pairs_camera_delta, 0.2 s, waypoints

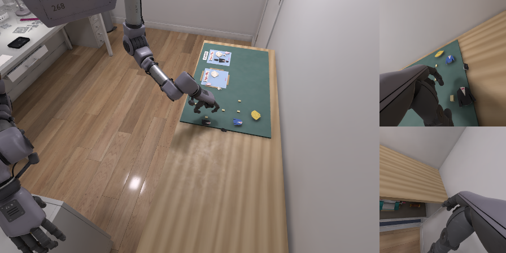R -378 258 563, -3 61 79, 65 61 -45, 96, tips 15 -12 123, 26 105 124, 5 106 125, -16 106 122, -40 102 103. L 81 -74 1050, -3 61 79, -98 15 -15, 35, tips 15 -12 113, 24 -80 114, 5 -43 74, -11 -40 66, -27 -37 59. Base. Camera 1654, 3 -61 -79

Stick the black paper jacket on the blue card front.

R: position x=+0 y=+0 z=+0 rotation rx=+0.1 ry=+0.0 rz=+0.0 | L: position x=+2 y=+37 z=-7 rotation rx=-0.2 ry=+4.9 rz=+6.3 grip=+1 thumb thumb_x=+0 thumb_y=+0 thumb_z=+0 index index_x=+0 index_y=+0 index_z=+1 middle middle_x=+0 middle_y=+0 middle_z=+0 ring ring_x=+0 ring_y=+0 ring_z=+0 little little_x=+0 little_y=+0 little_z=+0 | base forward=+0 left=+0 turn_left=+0.0
